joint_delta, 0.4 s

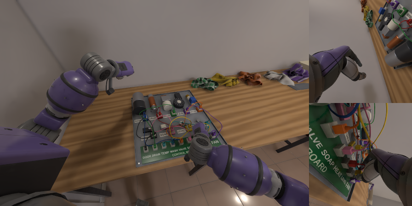R joints 54 37 -85 113 -15 -88 36, 446 -156 897, 38 -66 -65, 87 48 2, 4, tips 14 33 124, 16 59 125, 7 44 66, -10 42 59. L joints 36 49 -10 123 28 -75 -23, 518 325 1121, 49 54 -68, -78 63 -7, 13, tips 15 -27 125, 15 -67 125, 7 -43 74, -10 -40 66. Torso joints 517. Base. Head 18 46. Camera 106 25 1414, 66 21 -72, 31 -95 0

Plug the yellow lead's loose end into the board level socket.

R498498500494498500504496t502514495i502485495m500501498r500500498 L501500500500500500500501t500500500i500500500m500500500r500500499 B500500500 E499500
